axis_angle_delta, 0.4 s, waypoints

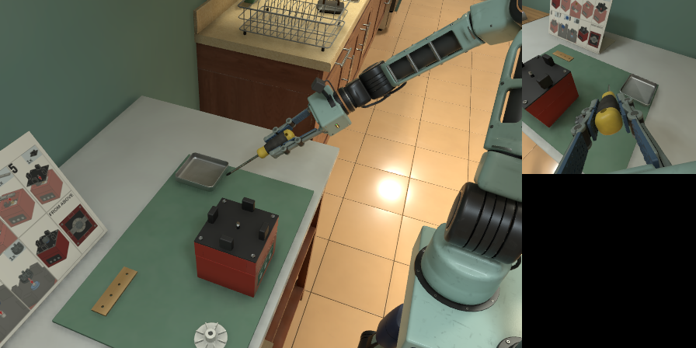R 466 -230 202, 69 40 -60, 63 -74 24, 31. Base. Camera 223 575 855, 24 -70 -67, -93 -36 5

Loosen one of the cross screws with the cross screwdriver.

position: 2.1 8.7 10.3; rotation: -0.38 0.79 0.49 26.8; gripper: 0.0
